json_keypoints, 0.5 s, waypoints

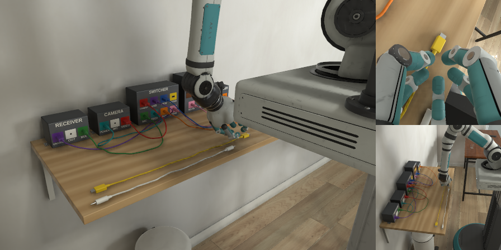R 413 -99 968, -1 -71 -71, -95 23 -21, 26, tips 0 -21 146, 20 -7 147, 12 17 147, -12 17 147, -20 -6 146. Base. Camera -161 588 1336, 71 -59 -38, -63 -77 1
{"arm": {"points": [414.1, -14.1, 1053.4, 434.6, -104.1, 973.4, 391.0, -93.6, 963.5], "thumb": [0.0, -21.0, 146.1], "index": [19.8, -6.7, 146.6], "middle": [12.1, 17.4, 146.9], "ring": [-12.1, 16.8, 147.0], "little": [-20.5, -6.5, 146.4]}, "base": [0.0, 0.0, 0.000]}

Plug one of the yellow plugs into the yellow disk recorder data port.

{"arm": {"points": [419.7, -51.6, 1033.6, 440.0, -141.8, 953.7, 396.7, -130.9, 943.6], "thumb": [0.0, -21.4, 146.1], "index": [20.5, -6.9, 146.7], "middle": [11.8, 17.1, 147.0], "ring": [-12.0, 16.8, 147.0]}}
